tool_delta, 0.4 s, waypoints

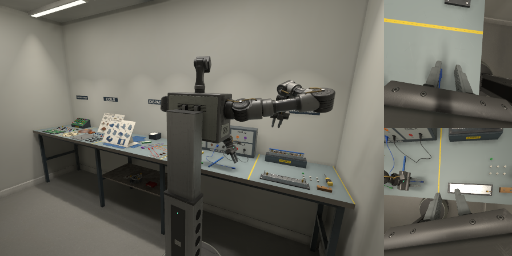R 586 249 1256, 3 91 42, 98 6 -21, 30. L 367 579 1412, 38 88 -27, -57 0 -82, 30. Base. Camera 659, 0 21 98, 100 -1 0

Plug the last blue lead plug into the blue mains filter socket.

R500500500 L451489535507500487500 B500500500
